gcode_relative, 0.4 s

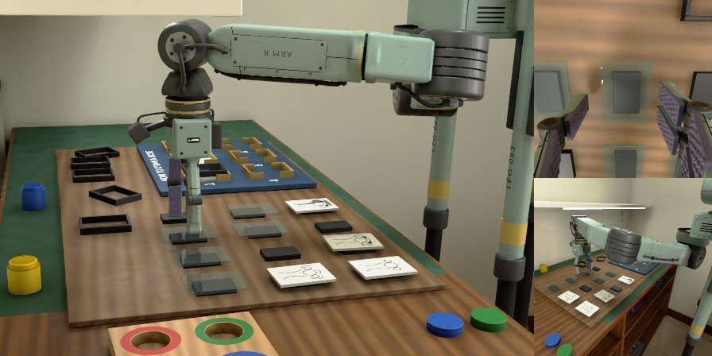R 704 202 851, 0 0 -100, 0 -100 0, 70. Base. Camera 899 1250 1209, -28 -92 -27, -96 28 2

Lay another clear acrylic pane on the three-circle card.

G91 G1 X-0.1 Y-4.1 Z-16.1
